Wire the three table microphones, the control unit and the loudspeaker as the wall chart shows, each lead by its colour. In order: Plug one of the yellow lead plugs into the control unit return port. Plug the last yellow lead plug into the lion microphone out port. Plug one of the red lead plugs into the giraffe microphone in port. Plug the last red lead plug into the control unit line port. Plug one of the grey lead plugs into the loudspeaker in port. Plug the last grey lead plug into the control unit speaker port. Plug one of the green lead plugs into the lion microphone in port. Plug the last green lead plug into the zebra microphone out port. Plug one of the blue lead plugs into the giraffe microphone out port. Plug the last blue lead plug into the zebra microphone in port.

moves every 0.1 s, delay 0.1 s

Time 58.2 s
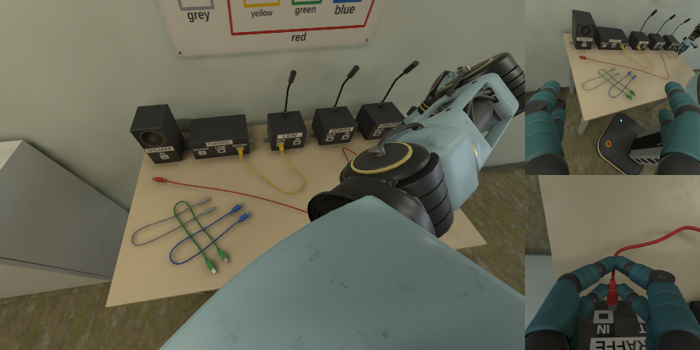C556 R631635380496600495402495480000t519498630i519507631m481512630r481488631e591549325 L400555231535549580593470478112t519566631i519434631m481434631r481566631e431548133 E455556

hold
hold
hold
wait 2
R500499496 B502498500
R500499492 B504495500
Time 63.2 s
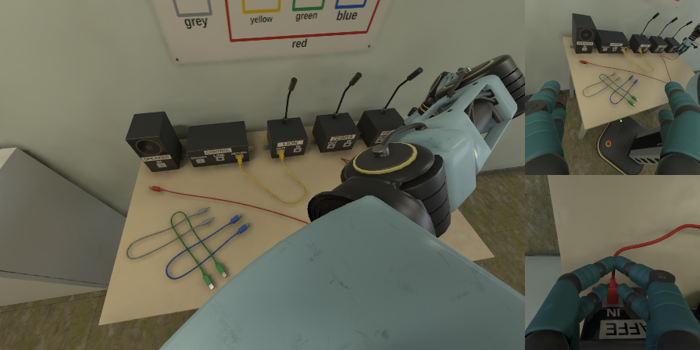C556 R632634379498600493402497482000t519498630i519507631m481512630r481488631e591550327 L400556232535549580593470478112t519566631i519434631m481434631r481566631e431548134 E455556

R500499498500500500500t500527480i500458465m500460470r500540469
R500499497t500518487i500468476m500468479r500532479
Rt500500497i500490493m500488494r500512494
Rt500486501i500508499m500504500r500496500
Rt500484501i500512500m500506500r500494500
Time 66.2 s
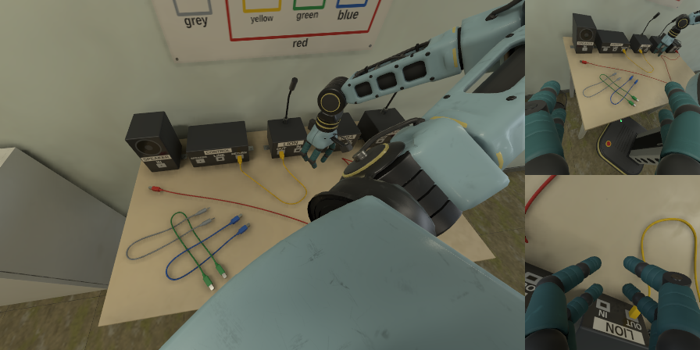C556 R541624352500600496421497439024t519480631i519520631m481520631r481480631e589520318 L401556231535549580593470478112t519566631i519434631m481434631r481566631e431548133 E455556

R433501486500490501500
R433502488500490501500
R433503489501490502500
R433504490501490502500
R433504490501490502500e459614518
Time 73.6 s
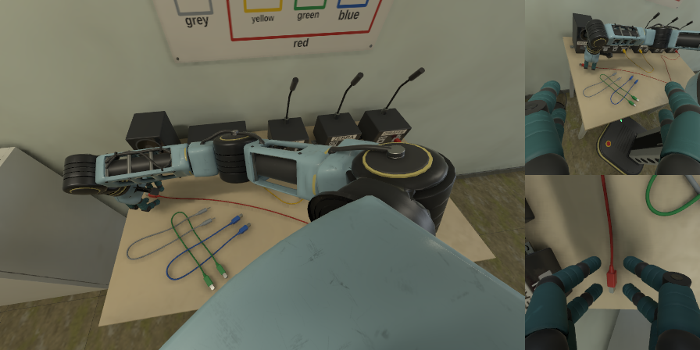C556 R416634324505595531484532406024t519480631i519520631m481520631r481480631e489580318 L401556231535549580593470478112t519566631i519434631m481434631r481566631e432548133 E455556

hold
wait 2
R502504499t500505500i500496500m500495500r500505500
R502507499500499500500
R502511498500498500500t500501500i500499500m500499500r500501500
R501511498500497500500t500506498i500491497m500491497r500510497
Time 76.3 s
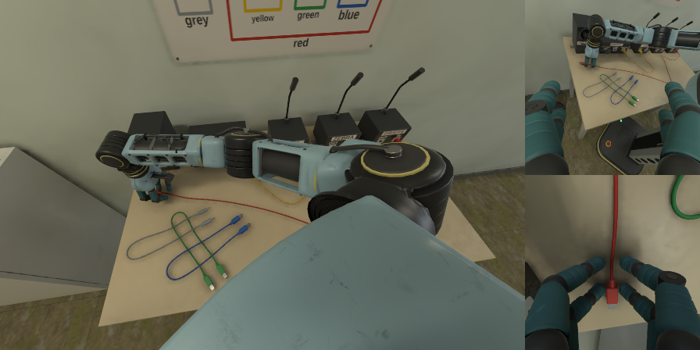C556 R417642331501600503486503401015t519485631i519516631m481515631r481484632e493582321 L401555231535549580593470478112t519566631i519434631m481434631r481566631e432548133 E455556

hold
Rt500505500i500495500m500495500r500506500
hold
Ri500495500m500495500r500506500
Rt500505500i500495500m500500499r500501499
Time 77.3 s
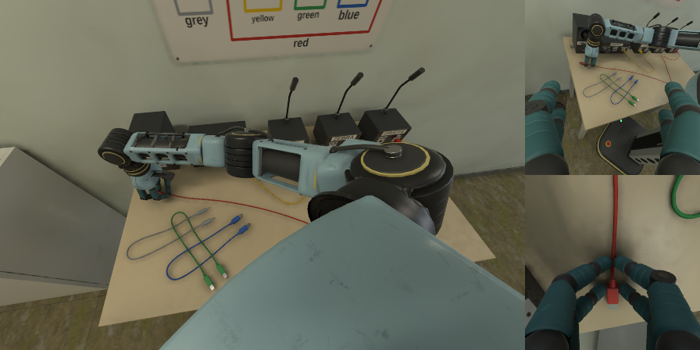C556 R417642331500600501486501401001t518492632i519509632m481515631r481485632e493581321 L401556231535549580593470478112t519566631i519434631m481434631r481566631e432548133 E455556

Rt500513493i500481490m500482492r500518492
Rt500524485i500466476m500466480r500534480
Rt500532477i500456462m500457468r500543467
Ri500457463r500542468
R502498499
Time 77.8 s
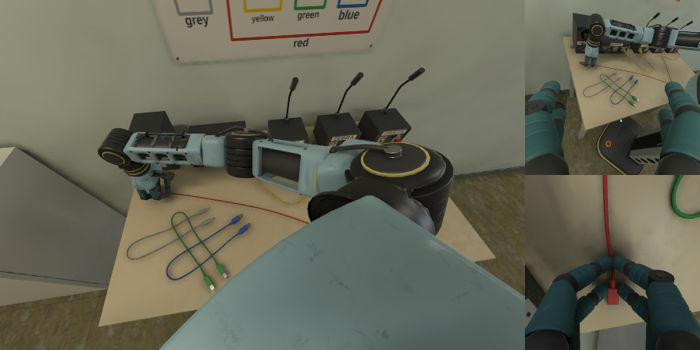C556 R417642331500600501486501401000t519494631i519507632m481512631r481488631e493581321 L401556231535549580593470478112t519566631i519434631m481434631r481566631e432548133 E455556

R502496499t500528480i500460465
R502490500
R501485500
R501479500
R501477500
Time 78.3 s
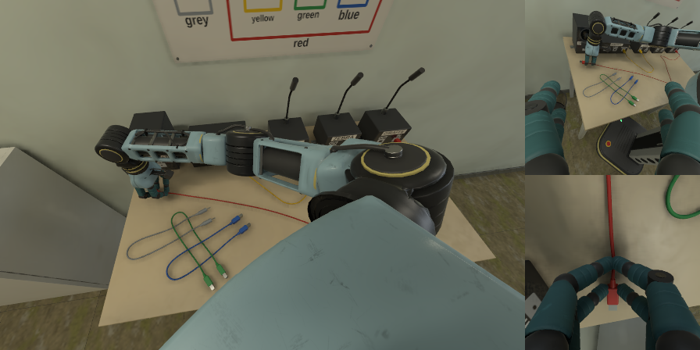C556 R417639331500600501486501401000t519496630i519506631m481512631r481488631e494581322 L401555231535549580593470478112t519566631i519434631m481434631r481566631e432548133 E455556

R502482500
hold
R501497500
hold
hold
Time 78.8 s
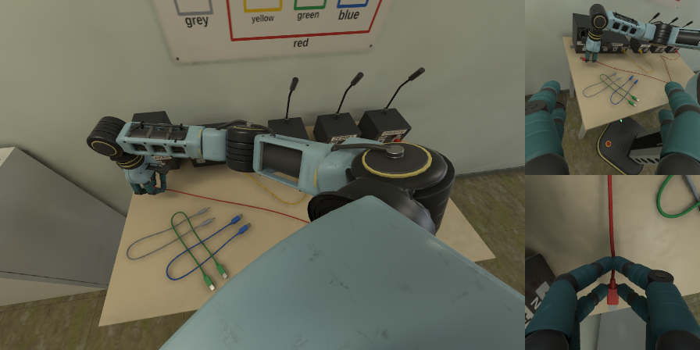C556 R417633331500600501486501401000t519496630i519506631m481512631r481488631e494579324 L401555231535549580593470478112t519566631i519434631m481434631r481566631e432548133 E455556

hold
R515501500501498502500
R529501500502497504500e534515522
R548503500503494506500e557521532
R561503499503493508500
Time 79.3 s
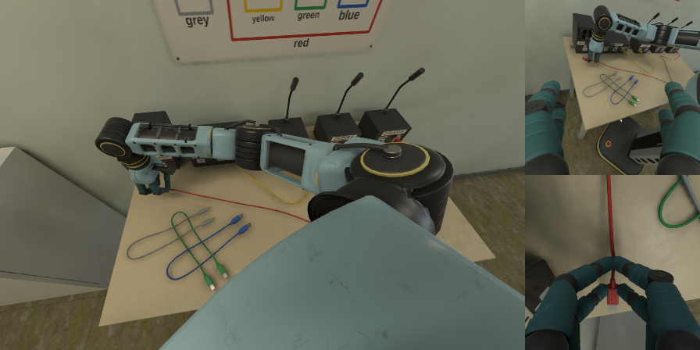C556 R422634331497600503488502401000t519496630i519506631m481512631r481488631e499582327 L401556231535549580593470478112t519566631i519434631m481434631r481566631e432548133 E455556

R569504499504494508500
R571503500504496507500
R571501503503500505500
R570500505502504503500
R568499507501509503500
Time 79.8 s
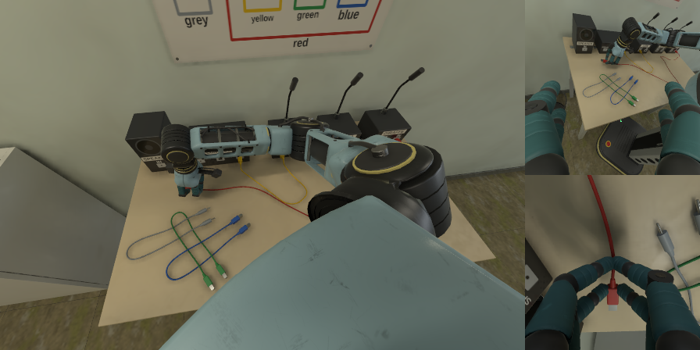C556 R450635331486599508493507400000t519496630i519506631m481512631r481488631e529588338 L401555231535549580593470478112t519566631i519434631m481434631r481566631e432548133 E455556

R562498507501511502500
R548498507499515501500
R531498506497518500500
R515498505495521499500
R505498504494522499500
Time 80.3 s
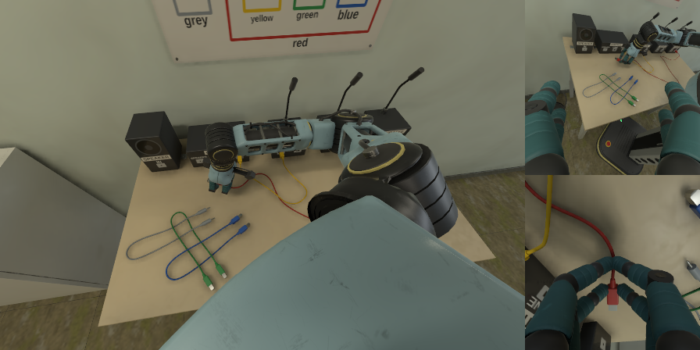C556 R470634334485598511474506404000t519496630i519506631m481512631r481488631e553584340 L401555231535549580593470478112t519566631i519434631m481434631r481566631e431548133 E455556

R501498504493522498500
R500498504493523498500
R499497504494523498500
R499497504494523498500
R498497504495523498500
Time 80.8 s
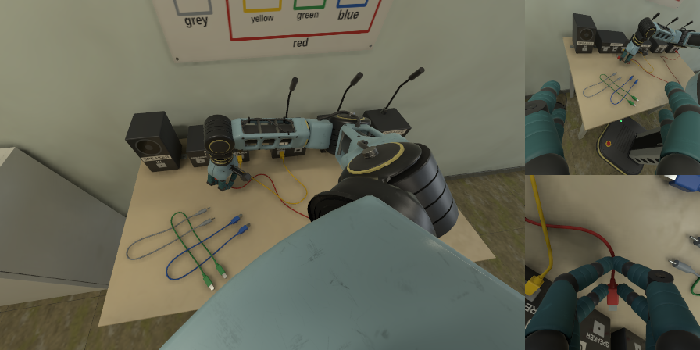C556 R471633336490599506444499417000t519496630i519506631m481512631r481488631e552585339 L401555231535549580593470478112t519566631i519434631m481434631r481566631e431548133 E455556

R499497504495524498500
R498497504495524498500
R498498505495523498500
R498497505496523498500
R498498505496523497500
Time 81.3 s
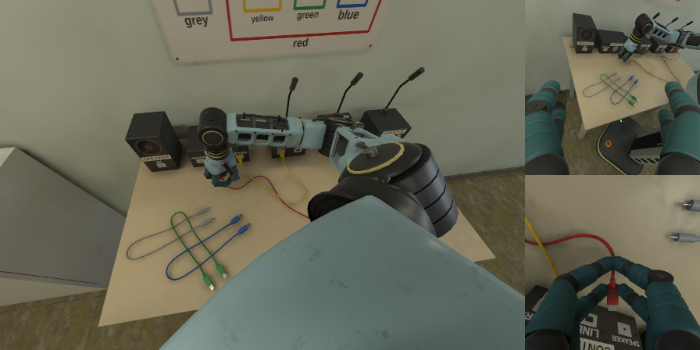C556 R469632338494600500419496442000t519496630i519506631m481512631r481488631e549587339 L401555231535549580593470478112t519566631i519434631m481434631r481566631e432548133 E455556

R498497505496523497500
R497498506496523496500
R497499508497522497500
R497501511497520497500
R497505516498515498500
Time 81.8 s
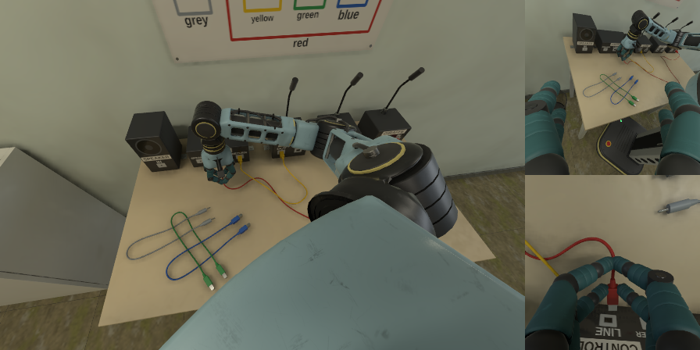C556 R468632340499600496404498472000t519496630i519505631m481512631r481488631e545589338 L401555231535549580593470478112t519566631i519434631m481434631r481566631e432548133 E455556

R498508518499510498500
R499508514
hold
hold
hold
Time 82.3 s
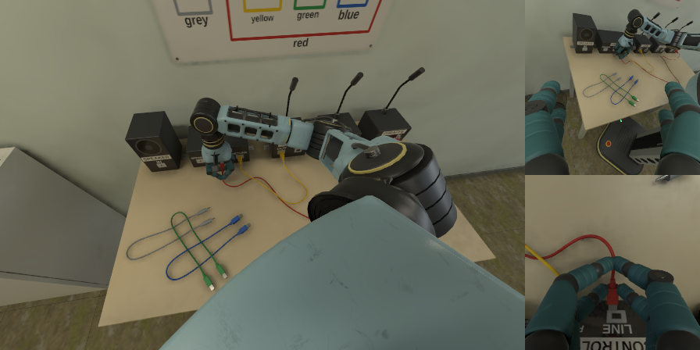C556 R467634346501600494401500484000t518496630i519505631m481512631r481488631e542589338 L401555231535549580593470478112t519566631i519434631m481434631r481566631e432548133 E455556

hold
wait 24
R500500500
R499500502
R498500503
R498500504
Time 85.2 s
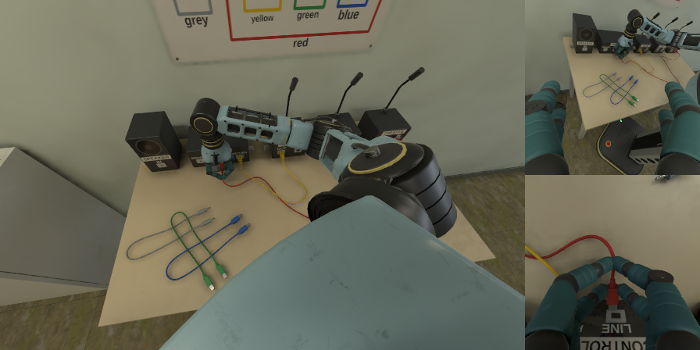C556 R467634346501600495401500483000t518496630i519505631m481512631r481488631e542589338 L401555231535549580593470478112t519566631i519434631m481434631r481566631e432548133 E455556

R497500504
R497500504
R497500505
R499500506
R500500506
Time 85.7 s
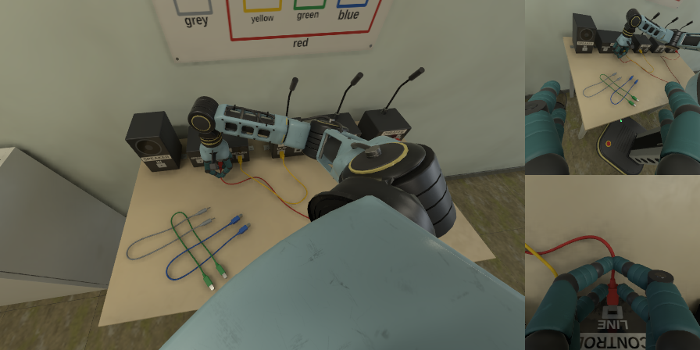C556 R465635348501600494401500483000t518496630i519505631m481512631r481488631e540589338 L401555231535549580593470478112t519566631i519434631m481434631r481566631e432548133 E455556

R500499506
R500499507
R500499507
R500500508
R500500509
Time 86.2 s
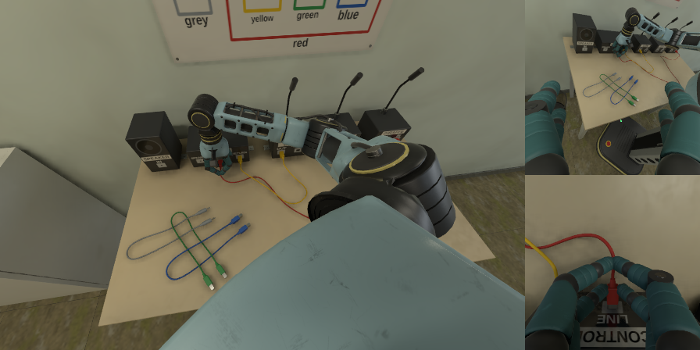C556 R465635351501600494401500483000t518496630i519505631m481512631r481488631e539589339 L401555231535549580593470478112t519566631i519434631m481434631r481566631e432548134 E455556

R500500509
R500499510500501500500
R500500511
hold
hold
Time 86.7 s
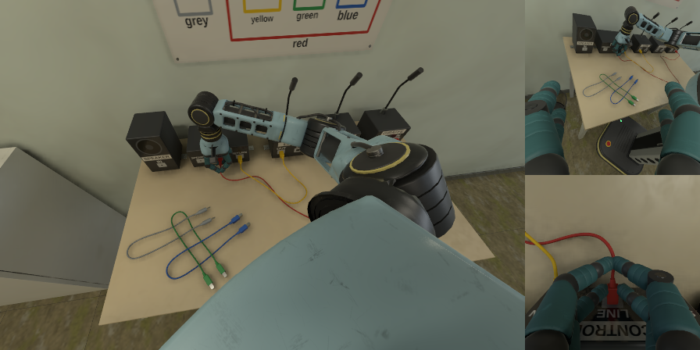C556 R464635353501600493401500484000t519496630i519505631m481512631r481488631e538588340 L401556232535549580593470478112t519566631i519434631m481434631r481566631e431548134 E455556

R500500506
hold
hold
R501500502
R501499498500500500500i500461466m500460469
R501499497t500519488i500470478m500468480r500533479
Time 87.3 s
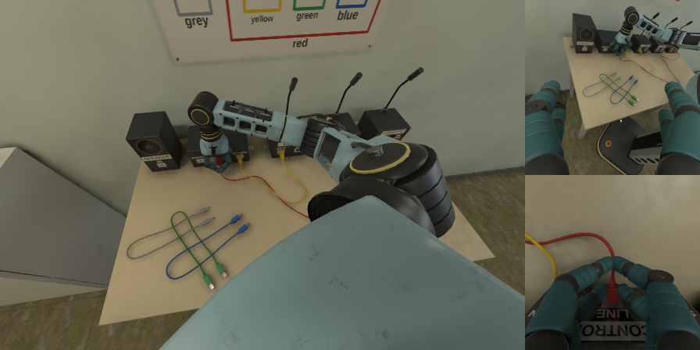C556 R464635353501600494401500484000t519496630i519505631m481512631r481488631e538588340 L401555232535549580593470478112t519566631i519434631m481434631r481566631e431548134 E455556

Rt500501497i500492494m500488494r500512494
Rt500488501i500510500m500504500r500496500
Rt500486501i500514500m500506500r500494500
Rt500486501i500515501m500506500r500494500
Rt500494501i500509501m500505501
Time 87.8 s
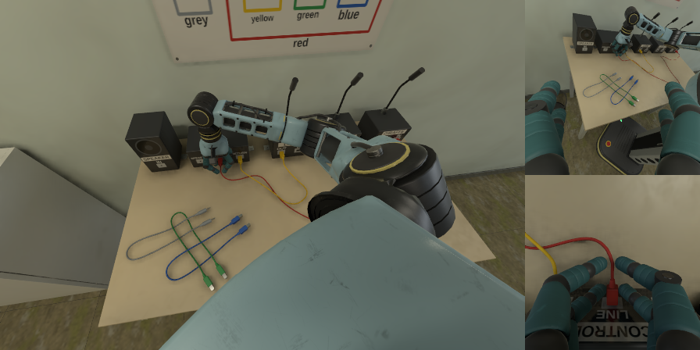C556 R465634352501600493401500484013t518484631i519513630m481516631r481484631e538588339 L401555231535549580593470478112t519566631i519434631m481434631r481566631e432548133 E455556

Rt500499500i500503500m500502500r500498500
R501499500t500502500i500499500m500500501r500501500
R501493498m500499500r500501500
R501485495500501500500
R500477490500505500500
R498474487500510499500e496492505
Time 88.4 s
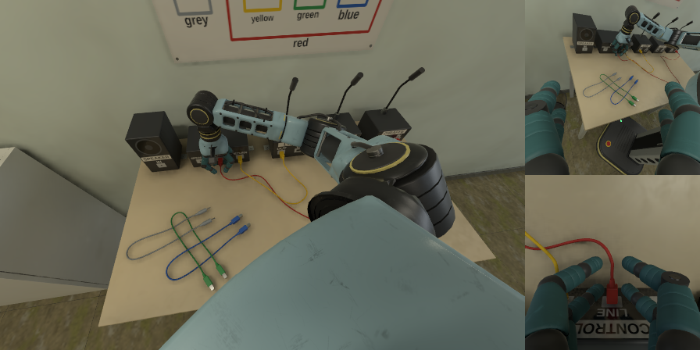C556 R465633351501600493401500484020t518482631i519518631m481518631r481482631e538588339 L401555231535549580593470478112t519566631i519434631m481434631r481566631e432548133 E455556

R496474486500513499500e494488507
R495478488500513499500e494486508
R497486492500509499500e496489506
hold
hold
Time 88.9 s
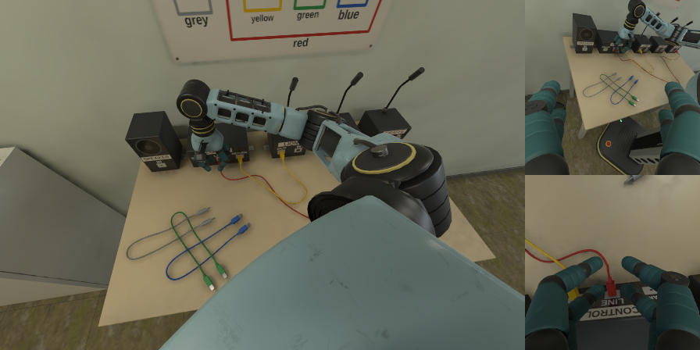C556 R463623346501600494400501500020t518482631i519518631m481518631r481482631e537584342 L401555231535549580593470478112t519566631i519434631m481434631r481566631e432548133 E455556

hold
hold
Rt500498501i500503501m500502501r500498501
Rt500486504i500514504m500514504r500486504
Rt500470504i500531504m500531504r500469504
Rt500459500i500542500m500542500r500458500
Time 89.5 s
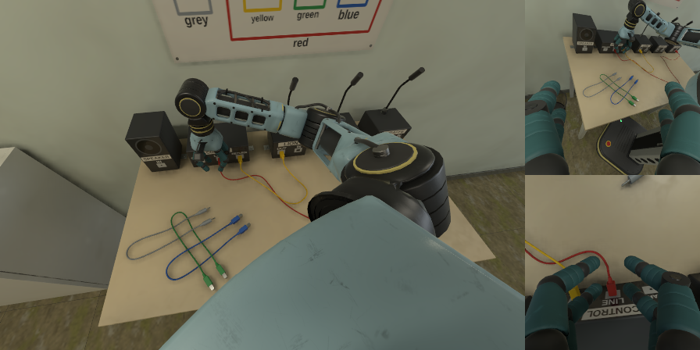C556 R463623346501600494400501501034t518475634i519524633m481524633r481476633e537583342 L401555231535549580593470478112t519566631i519434631m481434631r481566631e432548133 E455556

Rt500466497i500537497m500537497r500463497
Rt500479496
Rt500491497
Rm500504498
hold
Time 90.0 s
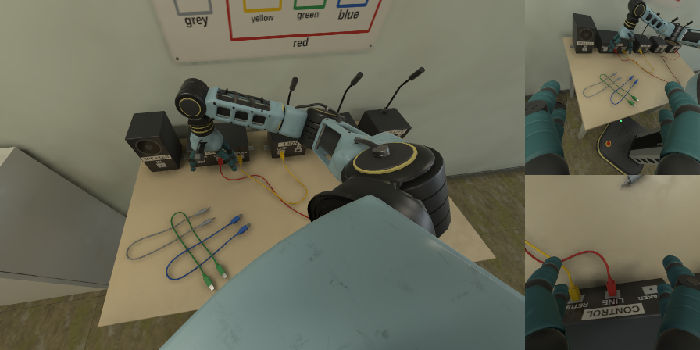C556 R463623346501600494400501501112t518434631i519565631m481565632r481435632e537583342 L401555231535549580593470478112t519566631i519434631m481434631r481566631e432548133 E455556

R500499497501502501500t500512500i500489500m500489500r500511500
R498500493502505503500m500489500
R497501487505510506500t500511500i500489500m500489500
R495502481507514509500t500510499i500490499m500490499r500509499
R495503477507517511500t500511498i500490499m500490499r500509499
R494502475507518512500t500511494i500490497m500490497r500510499
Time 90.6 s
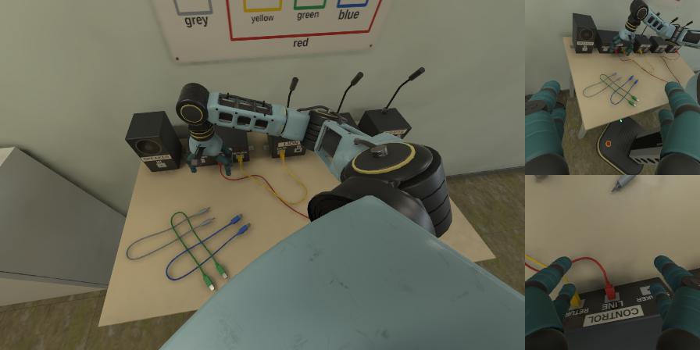C556 R461623343496600499401496510089t518448631i519553632m481553632r481446632e539585341 L401555231535549580593470478112t519566631i519434631m481434631r481566631e432548133 E455556

R493502475507518512500t500514486i500489490m500489490r500510493
R493502474507518513500t500516483i500485485m500485485r500512487
R492503474505518513500t500513485i500484483m500484483r500516482
R493504475503518511500t500509490i500487487m500487487r500514485
R492506475499517506500t500508495i500491491m500491491r500511489
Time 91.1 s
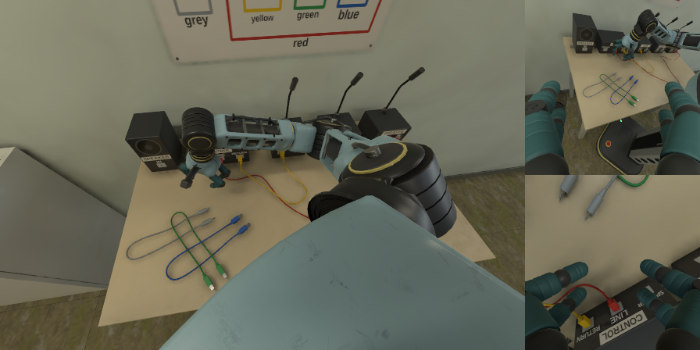C556 R458624332479597513409476534047t519471614i519534619m481534619r481464621e542590338 L401555231535549580593470478112t519566631i519434631m481434631r481566631e432548133 E455556

R492509476495517500500t500503498i500492494m500492494r500509493
R491513476492517496500t500504499i500494497m500493497r500508496
R491515477490518493500t500503500i500498499m500498499r500502498
R491516477490518491500i500497499m500497499r500503499
R491516477490519490500t500502499i500497498m500497498r500503498e470509487
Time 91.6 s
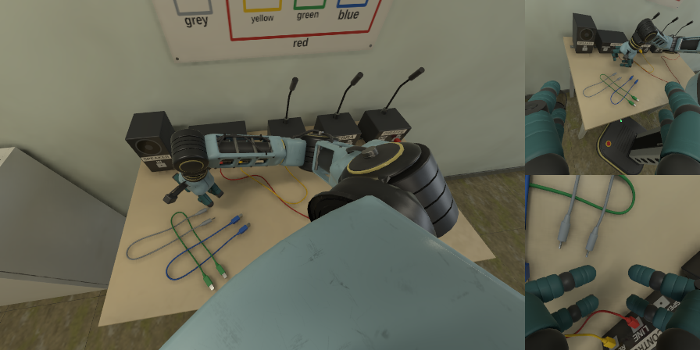C556 R454628322482598512422478558028t518478609i519522610m481522610r481478610e535596333 L401555231535549580593470478112t519566631i519434631m481434631r481566631e432548133 E455556

R491516478491519490500t500501500i500498500m500499500r500502500e472504490
R491517480492519491500r500501500e476499494
R493517485494517493500e482496498
R496517491496515495500t500499500e489497499
R499513495498511498500e495499499
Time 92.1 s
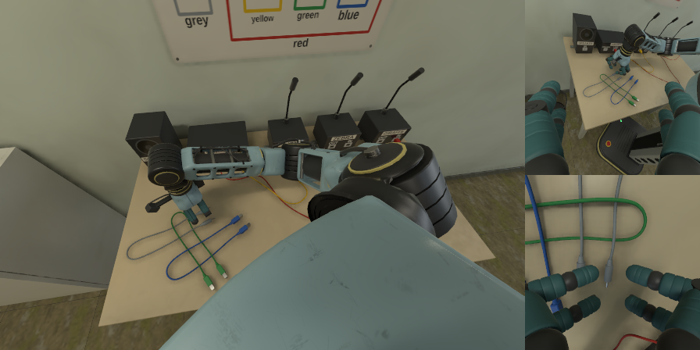C556 R450636313498600502439497579024t518480609i519520609m481521609r481479609e524598329 L401556231535549580593470478112t519566631i519434631m481434631r481566631e432548133 E455556

hold
hold
R501500500500501500500
hold
hold
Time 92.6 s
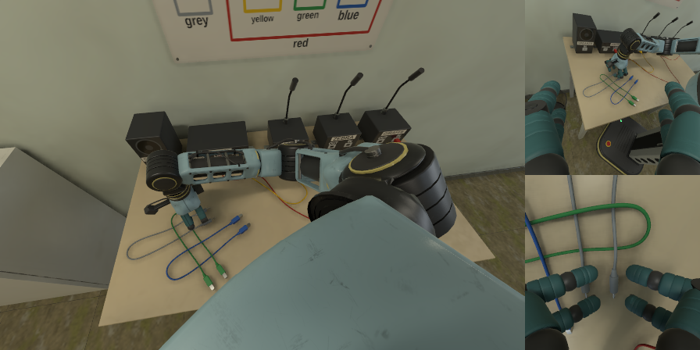C556 R450639312500600500447500585025t518479609i519520609m481521609r481479609e523598329 L401556231535549580593470478112t519566631i519434631m481434631r481566631e432548133 E455556

hold
R501505501t500501499i500497498m500497498r500502499
R500512501t500505497i500492495m500492495r500507496
R500517501t500502499i500497498m500496498r500503499
R500517501t500506497i500492496m500492496r500508496
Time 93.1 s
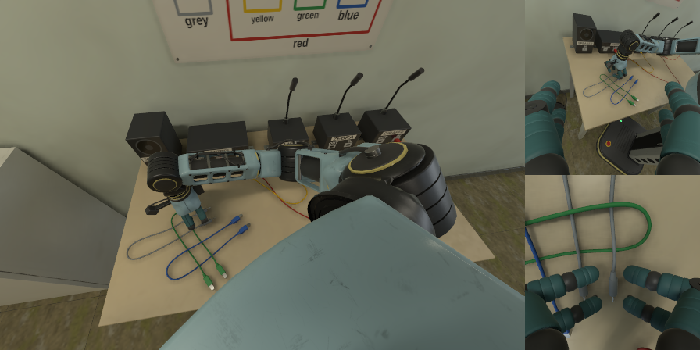C556 R449642312501600500448500585019t518482607i519516607m481517607r481483607e523598329 L401556231535549580593470478112t519566631i519434631m481434631r481566631e432548133 E455556

R501515501t500500501i500500501m500500501r500501501
R501511500t500503499i500495499m500495499r500505498
R501507500t500498502i500504503m500504503r500496503
Rt500499502i500504503
R499501499r500496503
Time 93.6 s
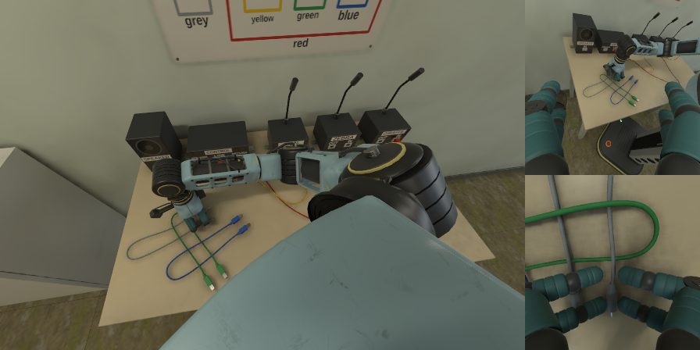C556 R449647312501600500448500585014t518484608i519514607m481514607r481486607e523599327 L401556231535549580593470478112t519566631i519434631m481434631r481566631e432548133 E455556

R497500498
R497501497m500501501
hold
R500501499
R501501500
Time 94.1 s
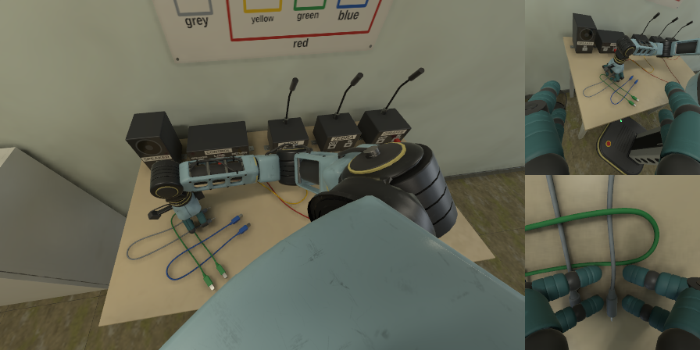C556 R448648312501600500448500585018t518483609i519517609m481518609r481483609e522600327 L401556231535549580593470478112t519566631i519434631m481434631r481566631e432548133 E455556

hold
hold
R501502500t500499501
hold
R501502500500501500500
hold
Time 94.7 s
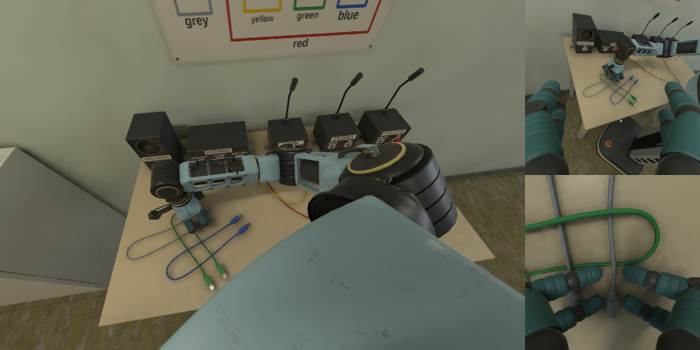C556 R448648312500600500447500585018t518483608i519517609m481518609r481483609e522600327 L401556231535549580593470478112t519566631i519434631m481434631r481566631e432548133 E455556

hold
hold
Rt500498502
Rt500504501i500495500m500495500r500505500
hold
R501502501t500502501i500495500m500495500r500505500
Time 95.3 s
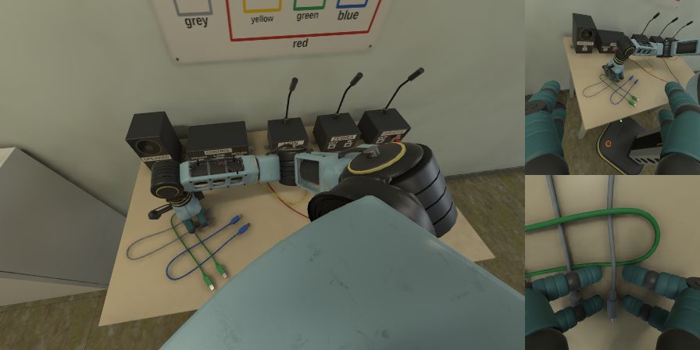C556 R448648311500600500448501585015t518484609i519516609m481516609r481484609e522600327 L401556231535549580593470478112t519566631i519434631m481434631r481566631e431548134 E455556

Rt500498501i500495500m500495500r500505500
Ri500495500m500495500r500505500
Ri500495500m500500499r500500499
Rt500498501i500495500m500501500r500499500
Ri500495500
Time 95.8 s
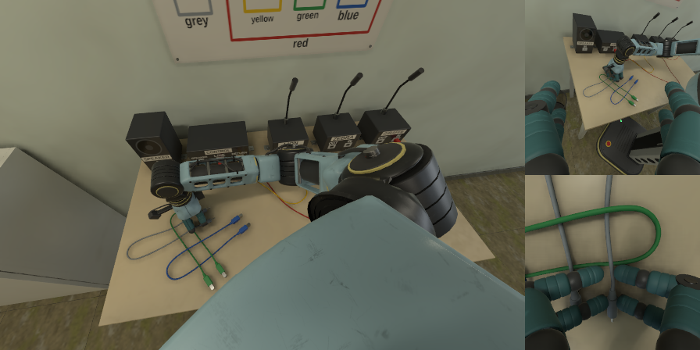C556 R448648312500600500448500585008t518484608i519508609m481512609r481487609e522600327 L401556232535549580593470478112t519566631i519434631m481434631r481566631e432548134 E455556

Ri500495500
Ri500495500
Ri500495500
Rt500505497i500493493m500491494r500509494
Rt500510493i500486486m500483487r500517487
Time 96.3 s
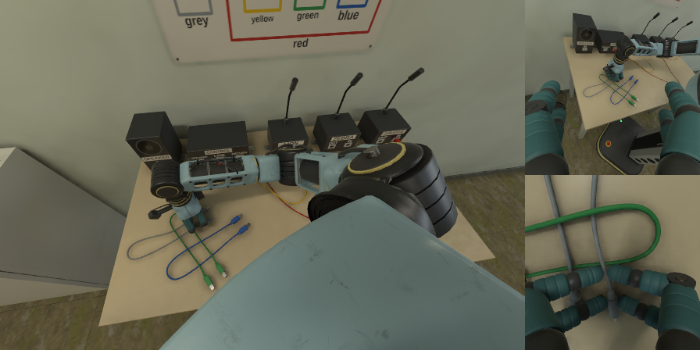C556 R448648312500600500448500586002t518484608i519503610m481513609r481487609e522600327 L401556231535549580593470478112t519566631i519434631m481434631r481566631e432548134 E455556

Rt500514489i500483479m500479480r500521480
Rt500512491i500484482r500520481
Ri500485485m500481482r500520482
hold
hold
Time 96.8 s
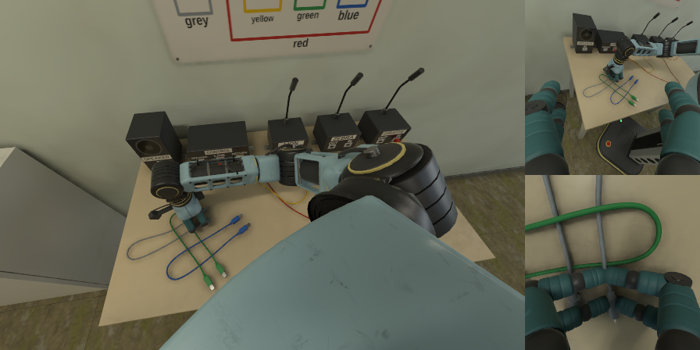C556 R448648312501600500448500586000t518489606i519499606m481510607r481490608e522600327 L401556231535549580593470478112t519566631i519434631m481434631r481566631e432548133 E455556

R501499500t500511492i500485484m500480482
R501497500
R501492500
R501487500r500520482
R501481500
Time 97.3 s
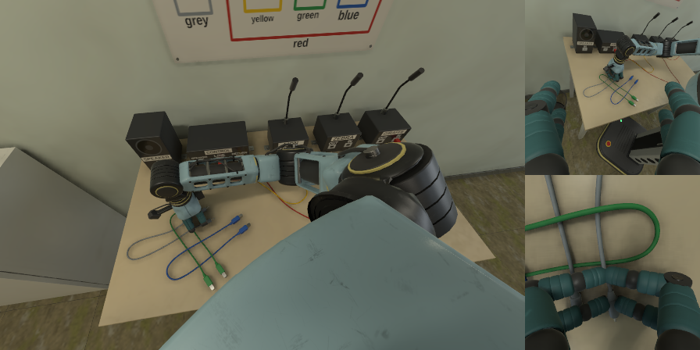C556 R448647312501600500448500586000t518489606i519499606m481509608r481490608e522600327 L401556231535549580593470478112t519566631i519434631m481434631r481566631e432548133 E455556

R501477500
R501479500
hold
R501494500
hold
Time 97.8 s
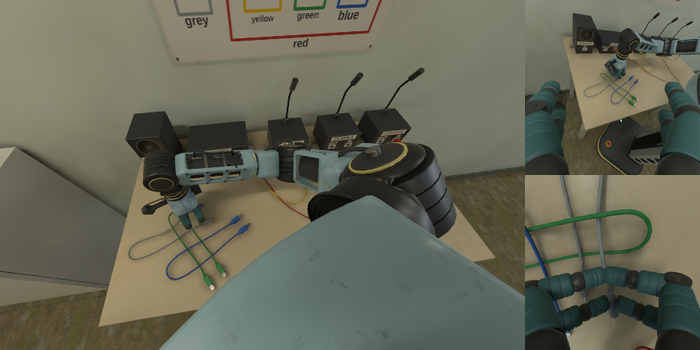C556 R448640312500600500448500586000t518489606i519499606m481509608r481490608e521598328 L401556231535549580593470478112t519566631i519434631m481434631r481566631e432548133 E455556

hold
hold
hold
hold
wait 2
R497497502501497503500
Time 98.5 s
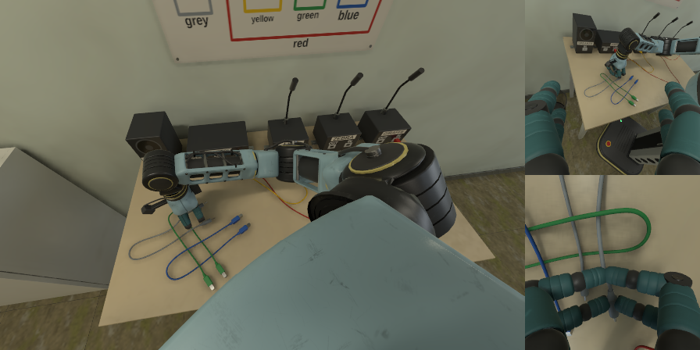C556 R448639312501600500448500586000t518489606i519499606m481509608r481490608e521598328 L401556231535549580593470478112t519566631i519434631m481434631r481566631e432548133 E455556

R493493504502493505500
R488488507504488508500
R484485509505485510500
R481483511507483512500
R481483512508483512500
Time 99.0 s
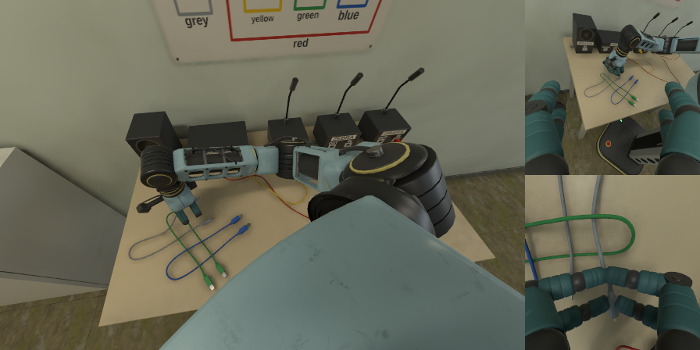C556 R443636314491600504437491577000t518489606i519499606m481509608r481490608e521596330 L401556231535549580593470478112t519566631i519434631m481434631r481566631e432548133 E455556

R481484512509482512500
R481484512509482511500
R480485512509482511500
R480486512508483512500
R481492513506483512500
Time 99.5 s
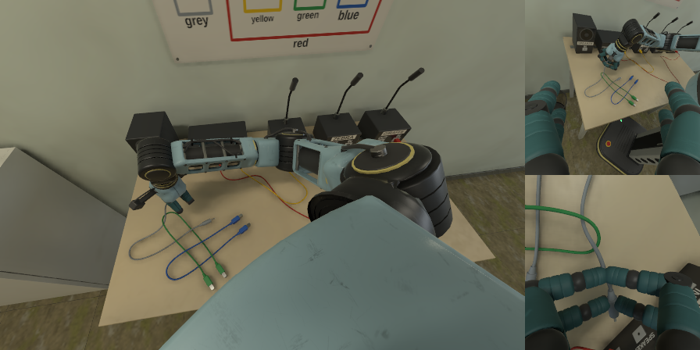C556 R434629319473596511423471556000t518489606i519499606m481509608r481490608e521592333 L401556231535549580593470478112t519566631i519434631m481434631r481566631e432548133 E455556

R481498514504482512500
R481505515502482512500
R481508515500481513500
R481511515499481513500
R481511516499481514500
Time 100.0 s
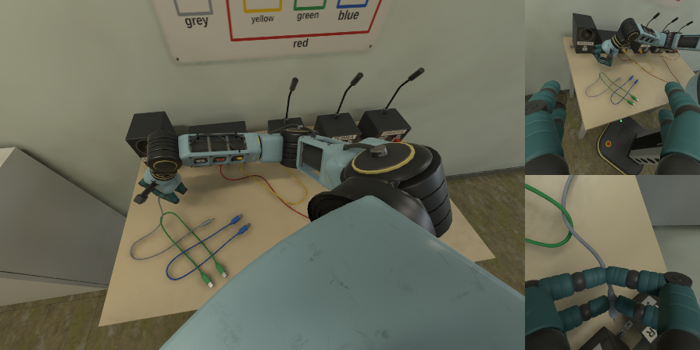C556 R424629325455589506417456533000t518489606i519499606m481509608r481490608e524591335 L401556231535549580593470478112t519566631i519434631m481434631r481566631e432548133 E455556

R481512515500482514500
R482513516501483515500e505501501
R484514518503484515500
R486515520504485515500
R491515521505487513500
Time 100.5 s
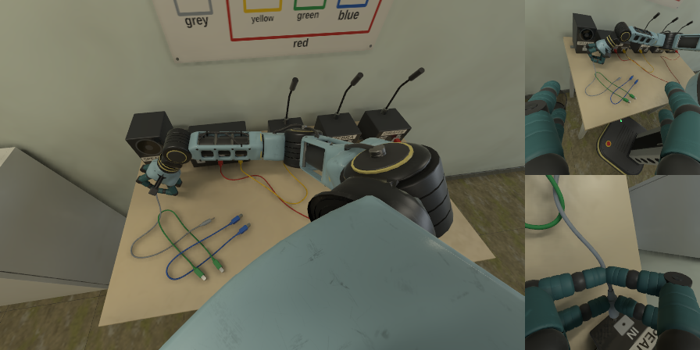C556 R416635332438578493421439511000t518489606i519499606m481509608r481490608e526592335 L401556231535549580593470478112t519566631i519434631m481434631r481566631e432548133 E455556

R495514520505490511500
R499509514
R501505507
hold
R502500500500500501500
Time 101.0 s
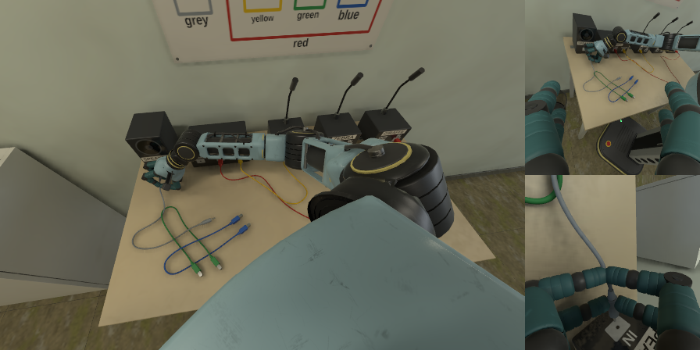C556 R413639338431571489428430499000t518489606i519499606m481509608r481490608e527593334 L401556231535549580593470478112t519566631i519434631m481434631r481566631e432548133 E455556

hold
hold
hold
R499499502
R498499504501500500500
R497499506
